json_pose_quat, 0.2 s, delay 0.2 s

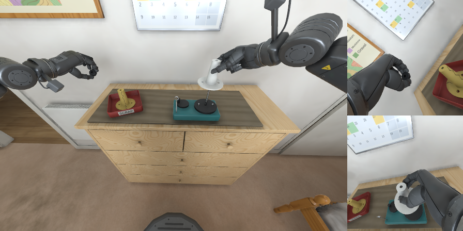R 566 -142 232, 25 73 -63, 95 -32 0, 25, tips 15 25 124, 25 65 125, 6 66 125, -10 42 56, -22 42 51. L 627 358 186, 67 -9 -73, -64 44 -64, 21, tips 15 -28 125, 21 -63 126, 4 -66 126, -13 -59 122, -28 -61 109. Base. Camera 144 2 398, 72 1 -69, 1 -100 0
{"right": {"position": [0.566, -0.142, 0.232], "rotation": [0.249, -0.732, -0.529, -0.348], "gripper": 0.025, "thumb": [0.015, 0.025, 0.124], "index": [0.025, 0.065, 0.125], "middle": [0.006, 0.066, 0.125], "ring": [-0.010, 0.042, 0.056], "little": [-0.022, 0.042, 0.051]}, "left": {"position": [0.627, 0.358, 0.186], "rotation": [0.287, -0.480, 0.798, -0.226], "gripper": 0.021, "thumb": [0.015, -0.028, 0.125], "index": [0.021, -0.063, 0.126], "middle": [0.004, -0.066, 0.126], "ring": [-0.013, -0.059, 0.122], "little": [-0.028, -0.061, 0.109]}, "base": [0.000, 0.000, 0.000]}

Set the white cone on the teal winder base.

{"right": {"position": [0.568, -0.142, 0.223], "rotation": [0.239, -0.742, -0.530, -0.333], "gripper": 0.011, "thumb": [0.017, 0.046, 0.118], "index": [0.023, 0.055, 0.122], "middle": [0.006, 0.058, 0.121], "ring": [-0.011, 0.043, 0.056]}, "left": {"position": [0.627, 0.359, 0.186], "gripper": 0.006, "thumb": [0.016, -0.038, 0.122], "index": [0.021, -0.058, 0.124], "middle": [0.004, -0.061, 0.124], "ring": [-0.013, -0.060, 0.122]}}
